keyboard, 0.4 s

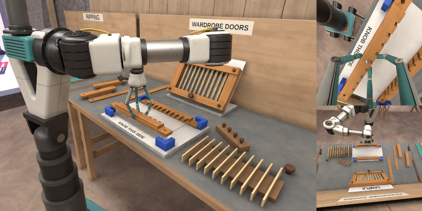R -91 461 898, 0 100 2, 71 -2 70, 47, tips 0 -32 202, 24 17 202, -24 16 202. Base. Camera 549, 0 42 91, 100 0 0

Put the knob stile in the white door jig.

> d1 f27 x15
